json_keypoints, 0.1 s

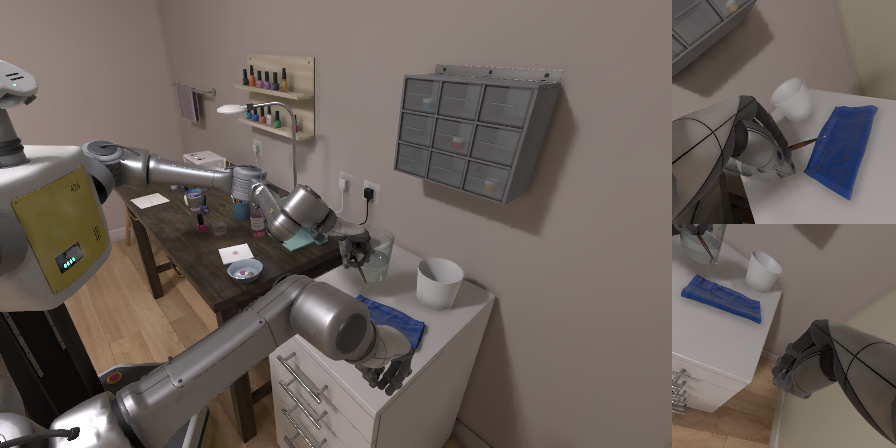R 761 -312 103, 0 0 -100, 89 47 0, 0, tips 18 45 133, 26 56 136, 6 53 134, -11 56 131. L 775 25 107, 16 1 -99, -96 -23 -15, 0, tips 19 -44 123, 19 -61 123, 7 -48 70, -11 -46 62. Camera 642 -680 603, 9 88 -46, 100 -9 3
{"right": {"points": [760.4, -311.5, 222.8, 751.7, -316.4, 102.8, 769.4, -307.1, 102.8], "thumb": [17.7, 45.1, 133.3], "index": [25.6, 55.6, 135.5], "middle": [6.1, 53.4, 134.3], "ring": [-11.1, 55.5, 131.5]}, "left": {"points": [756.0, 24.3, 226.0, 765.1, 23.0, 105.9, 784.3, 27.6, 109.0], "thumb": [18.6, -44.2, 122.6], "index": [19.1, -61.3, 123.4], "middle": [6.7, -47.7, 69.8], "ring": [-11.1, -45.5, 61.8]}}

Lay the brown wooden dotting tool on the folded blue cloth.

{"right": {"points": [760.5, -311.5, 222.7, 751.8, -316.5, 102.7, 769.5, -307.1, 102.7], "thumb": [17.7, 47.0, 133.3], "index": [24.7, 52.8, 134.6], "middle": [6.1, 53.3, 134.3]}, "left": {"points": [768.5, 18.5, 213.0, 782.7, 8.6, 93.8, 801.0, 15.9, 97.0], "thumb": [19.5, -49.1, 120.6], "index": [19.9, -56.8, 121.4], "ring": [-11.1, -45.6, 61.7]}}
